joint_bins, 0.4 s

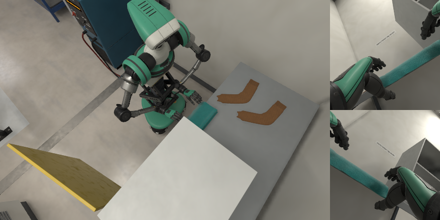R joints 23 56 -85 111 -88 -79 126, 401 -162 804, 91 8 -41, 41 4 91, 83, tips 15 -3 124, 21 96 125, 4 96 125, -13 96 122, -27 95 107. L joints 48 30 -114 103 -70 -98 116, 401 30 803, 91 -8 -41, -41 4 -91, 84, tips 15 2 125, 21 -96 126, 4 -96 125, -13 -97 122, -27 -93 108. Torso joints 248. Base. Camera 636 -535 1993, -30 27 -91, 75 66 -5

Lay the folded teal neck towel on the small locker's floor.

137 113 133 102 126 132 141 222 128 128 128 128 128 128 128 128 128 128 128 128 128 128 128 131 121 135 102 127 138 143 222 128 128 128 128 128 128 128 128 128 128 128 128 128 128 128 128 128 128 128
